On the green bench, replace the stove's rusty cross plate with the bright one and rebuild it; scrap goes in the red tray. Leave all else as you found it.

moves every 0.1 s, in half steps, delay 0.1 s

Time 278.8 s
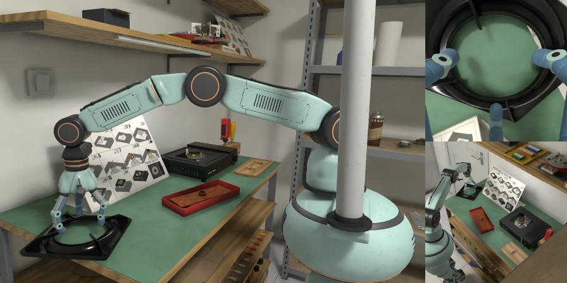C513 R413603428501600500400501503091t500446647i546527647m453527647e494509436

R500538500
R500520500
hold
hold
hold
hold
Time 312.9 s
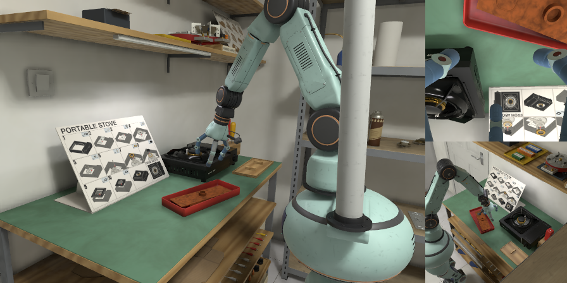C513 R499578523475596515416486448093t500446647i547527646m453527646e551449474

B500499500
B500496500
B500493500
B500491500
B500488500
B500485500
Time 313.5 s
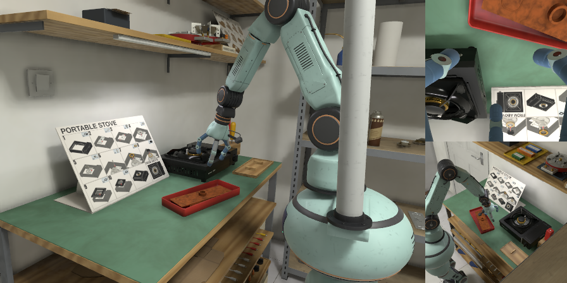C513 R500578525475596514415486449093t500446647i547527646m453527646e552449477

B500482500
B500480500
B500478501
B500476501
B500473500
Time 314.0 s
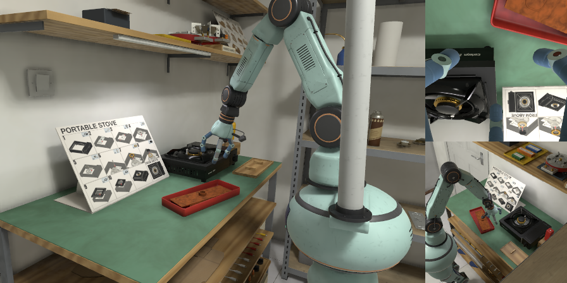C513 R505578534475596514416486448093t500446647i547527646m453527646e557449486

B500471500
B500470500
B500468500
B500466500
B500465501
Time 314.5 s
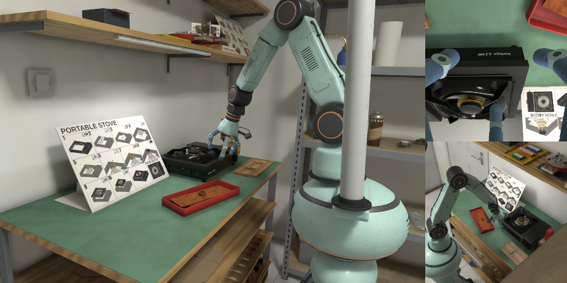C513 R512578548475596514416486448093t500446647i547527646m453527646e564449500

B500464501
B500463500
B500462500
B500461500
B501460500
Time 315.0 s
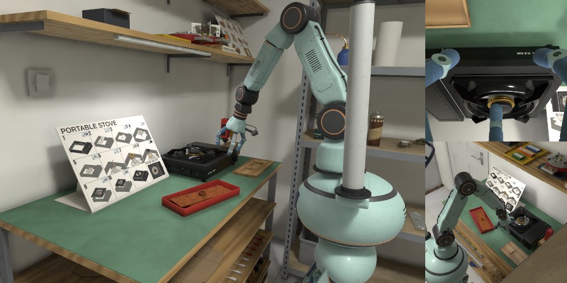C513 R521578566475596514416486448093t500446647i547527646m453527646e573449518

B501460501
B500461501
B500460500
B500461500
B500461500
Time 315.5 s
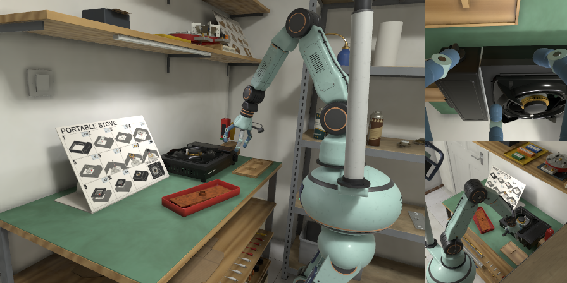C513 R532578587475596514416486448093t500446647i547527646m453527646e585449541

B500462501
B500464501
B500464500
B500465500
B500466500
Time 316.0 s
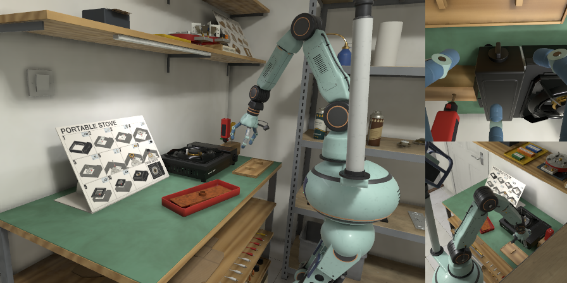C513 R540578603475596514416486448093t500446647i547527646m453527646e592449555

B500469500
B500471500
B500473501
B500474501
B500476500
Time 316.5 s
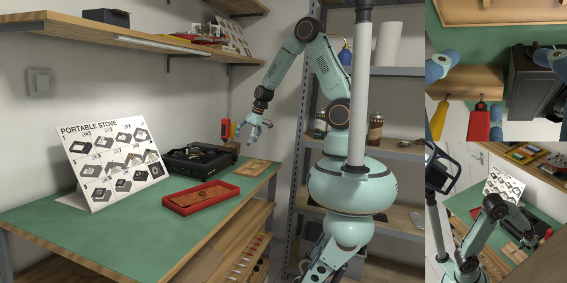C513 R548578618475596514416486448093t500446647i547527646m453527646e600449570

B500479500
B500481500
B500484500
B500486500
B500488500
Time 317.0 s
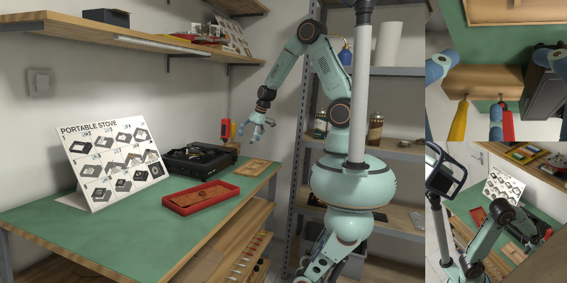C513 R553578628475596514416486448093t500446647i547527646m453527646e605449580

B500491500
B500495500
hold
hold
hold
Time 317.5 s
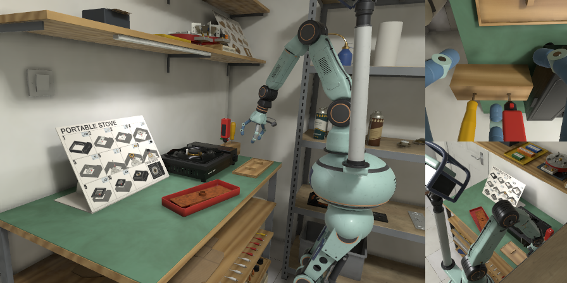C513 R555578632475596514416486448093t500446647i547527646m453527646e607449584

hold
Rt500498500i501501500m499501500
Rt500486500i511507500m489507500
Rt500479500i518510500m482510500
Rt500482500i515509500
